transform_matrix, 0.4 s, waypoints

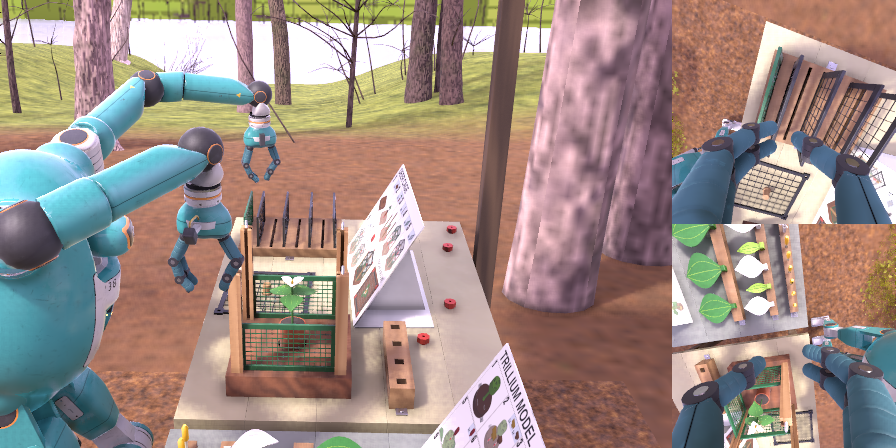R 374 -304 345, 0 0 -100, -99 17 0, 40, tips 0 -29 145, 12 28 146, -12 28 147. L 441 598 203, 1 0 -100, 98 19 1, 15, tips 0 16 146, 12 -15 147, -12 -15 147. Base. Camera 504 -1491 974, 7 91 -40, 100 -6 2
right matrix: -0.171 -0.985 -0.003 0.374 -0.985 0.171 -0.002 -0.304 0.003 0.002 -1.000 0.345; gripper: 0.040; thumb: 0.000 -0.029 0.145; index: 0.012 0.028 0.146; middle: -0.012 0.028 0.147
left matrix: -0.194 0.981 0.006 0.441 0.981 0.194 -0.003 0.598 -0.004 0.005 -1.000 0.203; gripper: 0.015; thumb: 0.000 0.016 0.146; index: 0.012 -0.015 0.147; middle: -0.012 -0.015 0.147
base: 0.000 0.000 0.000

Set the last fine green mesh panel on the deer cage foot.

right matrix: -0.172 -0.985 -0.009 0.376 -0.985 0.171 0.006 -0.303 -0.004 0.010 -1.000 0.344; gripper: 0.039; index: 0.012 0.027 0.146
left matrix: -0.193 0.981 -0.002 0.443 0.981 0.193 0.000 0.597 0.000 -0.002 -1.000 0.202
base: -0.009 -0.005 0.028
